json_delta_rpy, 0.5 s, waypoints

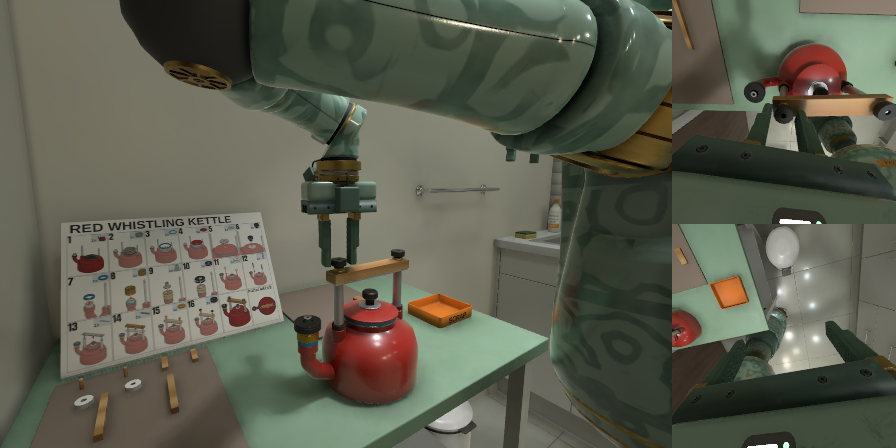R 381 -297 411, 3 0 -100, -1 -100 -1, 110. L 357 307 226, -1 0 -100, -21 -98 0, 33. Base. Camera -42 570 345, 83 -54 -13, -54 -84 0

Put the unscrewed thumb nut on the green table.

{"right": {"position": {"x": -0.1, "y": 0.0, "z": -0.2}}, "left": {"position": {"x": 0.4, "y": -0.3, "z": -0.3}, "rotation": {"roll": -0.4, "pitch": -0.5, "yaw": -64.0}}}
